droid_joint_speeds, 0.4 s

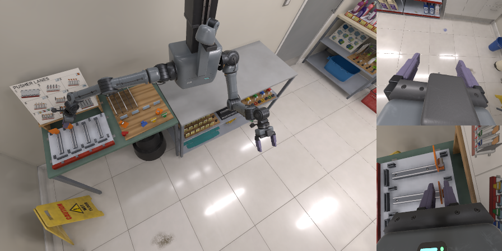R joints -40 93 -87 41 32 3 23, -29 -1011 949, 9 -63 -77, -99 -14 0, 24. L joints 33 2 -9 105 21 -87 -11, 674 219 1147, 78 0 -62, 0 -100 0, 94. Torso joints 457. Base. Camera 867 -402 2075, -45 20 -87, 34 94 4

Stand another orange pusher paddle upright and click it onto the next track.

[-0.07, 0.19, -0.14, 0.22, 0.14, -0.11, 0.11, 0.75, 0.00, 0.00, 0.00, 0.00, 0.00, 0.00, 0.00, 0.00, 0.000, 0.000, 0.000, 0.000]
